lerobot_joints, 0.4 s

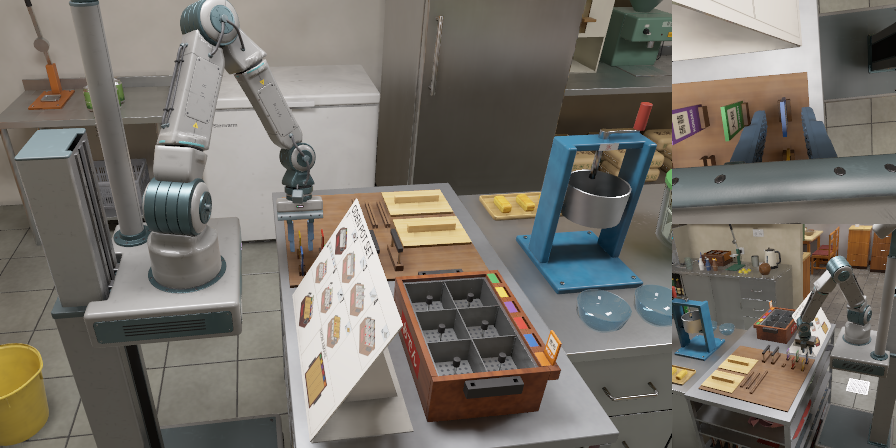R joints -74 32 -40 138 15 27 114, 320 140 91, 0 -29 -96, -100 2 0, 34. Torso joints 605. Base. Camera 228 -1004 859, 13 84 -52, 99 -15 1
{"j1.pos": -74.0, "j2.pos": 32.3, "j3.pos": -40.4, "j4.pos": 138.3, "j5.pos": 14.8, "j6.pos": 27.4, "j7.pos": 113.9, "grip.pos": 31, "t1.pos": 604.7, "forward.pos": 0.0, "left.pos": 0.0, "turn_left.pos": 0.0}

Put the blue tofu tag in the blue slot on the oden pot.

{"j1.pos": -70.5, "j2.pos": 35.7, "j3.pos": -36.4, "j4.pos": 138.2, "j5.pos": 17.7, "j6.pos": 23.8, "j7.pos": 112.2, "grip.pos": 31, "t1.pos": 604.7, "forward.pos": 0.1, "left.pos": 0.0, "turn_left.pos": 0.0}
